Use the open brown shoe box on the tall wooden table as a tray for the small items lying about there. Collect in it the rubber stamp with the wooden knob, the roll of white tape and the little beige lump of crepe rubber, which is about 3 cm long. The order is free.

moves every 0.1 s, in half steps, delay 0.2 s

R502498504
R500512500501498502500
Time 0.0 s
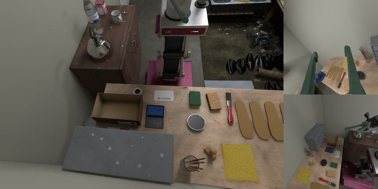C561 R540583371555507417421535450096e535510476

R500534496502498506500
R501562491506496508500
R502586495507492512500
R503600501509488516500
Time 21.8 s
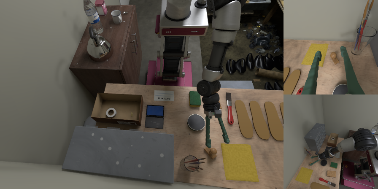C561 R565689280516560422402500480069e564579391

R503560481499498498500
R505560481
R505554485
R508536493
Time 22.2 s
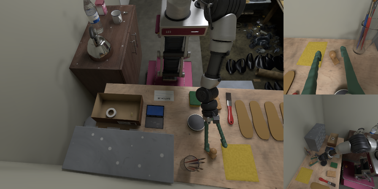C561 R566701276517560422402500479069e562593387

R506520500
hold
hold
R505500507501498502460
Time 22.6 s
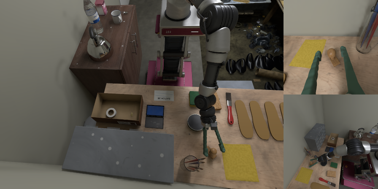C561 R566708273517560422402500479069e562599386

R507500506501498502460
R505500507500500500460
R506500508499500498460
R506500508502500499471
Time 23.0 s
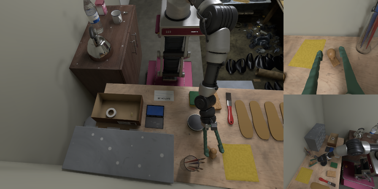C561 R566708273516560422402500479034e562599386

hold
R503496507
R503480512
R501456517497500499500
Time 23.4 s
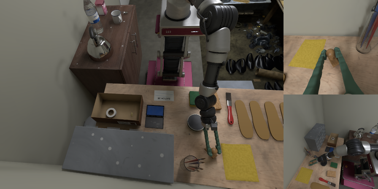C561 R566708273516561422402500480026e562599386

R494428526500502500500
R485416532500506500500
R479422532
R477444529500504500500
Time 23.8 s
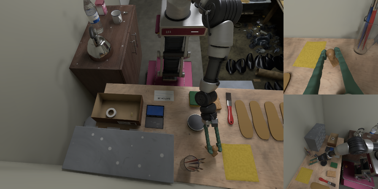C561 R564697276515560421402500481026e563585389

R484470519
hold
R502498504
R503498503
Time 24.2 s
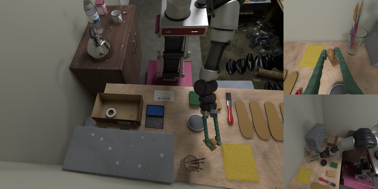C561 R560687281513560421401500484026e563577392

hold
hold
R482492518
R459486532500502500500
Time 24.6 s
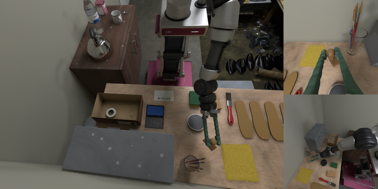C561 R560687280513560421401500484026e563577392

R437478547502504499500
R424476557502506499500
R417474562500506500500
R415474561500508500500
